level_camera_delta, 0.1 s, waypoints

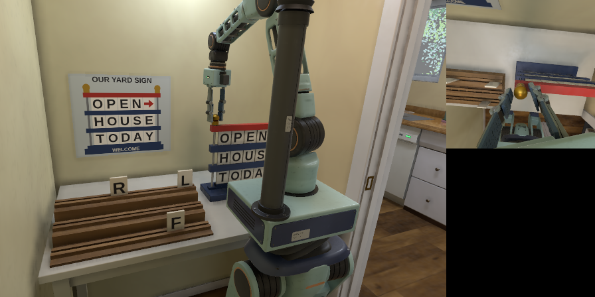R -19 221 1139, 0 100 0, 72 0 69, 42. Base. Camera 572, 2 30 95, 100 -6 0

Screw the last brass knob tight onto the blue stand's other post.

R500501500500405500500 B500499500
